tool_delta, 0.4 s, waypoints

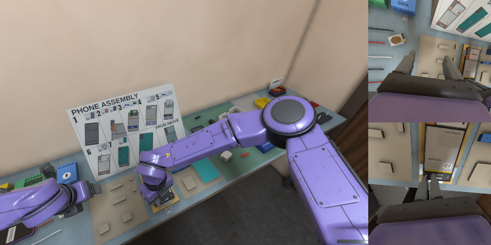R -87 605 277, -1 100 1, 71 0 70, 10. L -309 541 261, -8 87 48, 89 -15 43, 70. Base. Camera 1450, 0 66 75, 100 0 0

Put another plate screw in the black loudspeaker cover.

R529578497499499552501 L500500500500500500500 B500500500
